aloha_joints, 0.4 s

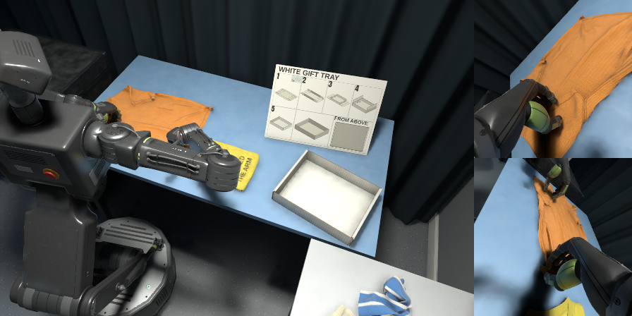R joints 79 101 -109 138 73 -29 -18, 291 -286 830, 12 -3 -99, 60 80 5, 24, tips 15 27 124, 21 67 126, 4 67 125, -12 68 121, -27 69 109. L joints 70 32 -96 131 -154 82 -98, 368 21 830, 5 -2 -100, -92 38 -6, 27, tips 15 -26 124, 21 -67 125, 4 -68 125, -13 -69 122, -27 -71 109. Torso joints 375. Base. Camera -549 -674 1892, 62 11 -78, 20 -98 1
[1.214, 0.557, -1.678, 2.290, -2.688, 1.430, -1.718, 0.28, 0.015, -0.026, 0.124, 0.021, -0.067, 0.125, 0.004, -0.068, 0.125, -0.013, -0.069, 0.122, -0.027, -0.071, 0.109, 1.380, 1.755, -1.907, 2.404, 1.277, -0.505, -0.306, 0.26, 0.015, 0.027, 0.124, 0.021, 0.067, 0.126, 0.004, 0.067, 0.125, -0.012, 0.068, 0.121, -0.027, 0.069, 0.109, 0.375, 0.000, 0.000, 0.000]

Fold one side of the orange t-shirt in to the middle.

[1.207, 0.557, -1.683, 2.285, -2.699, 1.424, -1.716, 0.28, 0.015, -0.026, 0.125, 0.021, -0.067, 0.125, 0.004, -0.068, 0.125, -0.013, -0.069, 0.122, -0.027, -0.071, 0.109, 1.386, 1.750, -1.920, 2.396, 1.287, -0.498, -0.327, 0.26, 0.015, 0.027, 0.125, 0.021, 0.067, 0.126, 0.004, 0.067, 0.125, -0.012, 0.067, 0.122, -0.027, 0.070, 0.109, 0.376, 0.000, 0.000, 0.000]
